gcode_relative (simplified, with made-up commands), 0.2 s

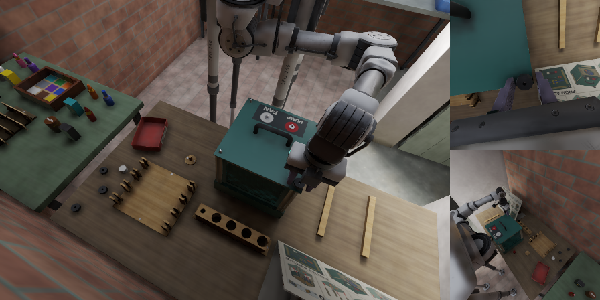R 548 317 252, 0 0 -100, -5 100 0, 38. Base. Camera 842 236 748, -50 -22 -84, -44 90 3

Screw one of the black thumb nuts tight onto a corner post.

G91 G1 X0.2 Y0.5 Z0.1 A0.0 B0.0 C11.9 S37.7
